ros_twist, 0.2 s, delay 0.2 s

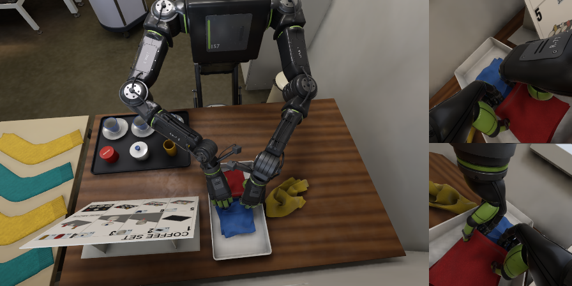R 624 -55 37, 2 15 -99, 98 20 5, 36, tips 15 21 124, 21 73 125, 4 73 125, -12 73 122, -27 76 110. L 623 16 37, -32 -2 -95, -92 23 31, 37, tips 15 -21 124, 21 -73 125, 4 -73 125, -12 -74 121, -28 -76 109. Base. Camera 780 -120 802, -44 5 -90, 10 100 1

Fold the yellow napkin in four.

right_twist: {linear: {x: 0.000, y: -0.001, z: 0.002}, angular: {x: 0.00, y: 0.00, z: 0.00}}
right_gripper: {position: 0.041}
right_thumb: {thumb_x: 0.000, thumb_y: 0.000, thumb_z: 0.000}
right_index: {index_x: 0.000, index_y: 0.000, index_z: 0.000}
right_middle: {middle_x: 0.000, middle_y: 0.000, middle_z: 0.000}
right_ring: {ring_x: 0.000, ring_y: 0.000, ring_z: 0.000}
right_little: {little_x: 0.000, little_y: 0.000, little_z: 0.000}
left_twist: {linear: {x: 0.002, y: 0.000, z: 0.002}, angular: {x: 0.00, y: 0.00, z: 0.00}}
left_gripper: {position: 0.042}
left_thumb: {thumb_x: 0.000, thumb_y: 0.000, thumb_z: 0.000}
left_index: {index_x: 0.000, index_y: 0.000, index_z: 0.000}
left_middle: {middle_x: 0.000, middle_y: 0.000, middle_z: 0.000}
left_ring: {ring_x: 0.000, ring_y: 0.000, ring_z: 0.000}
left_little: {little_x: 0.000, little_y: 0.000, little_z: 0.000}
cmd_vel: {linear: {x: 0.000, y: 0.000}, angular: {z: 0.00}}
